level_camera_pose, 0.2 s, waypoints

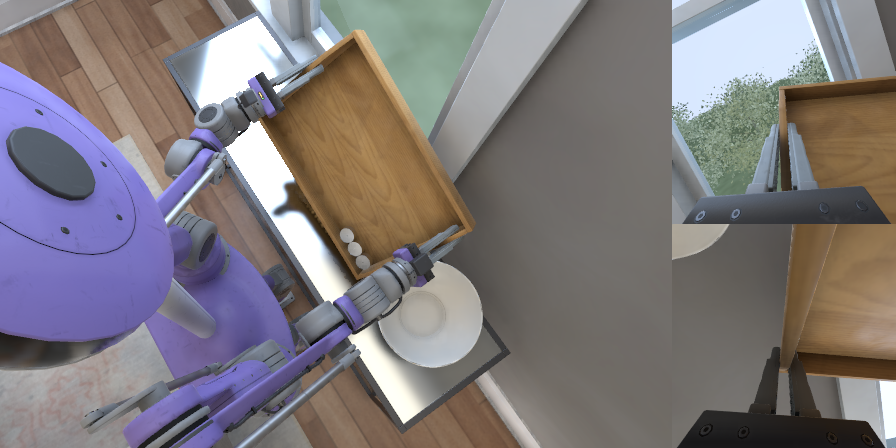R 262 875 235, 80 15 58, -52 -31 79, 11. L -31 772 567, 85 -16 50, 53 31 -79, 11. Camera 1960, 2 96 28, 100 -2 0
R566719309580515558448469579011 L492693392585484550553531421011

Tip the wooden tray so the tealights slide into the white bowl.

R568708302584501554449467580000 L497682387585470543551533421000
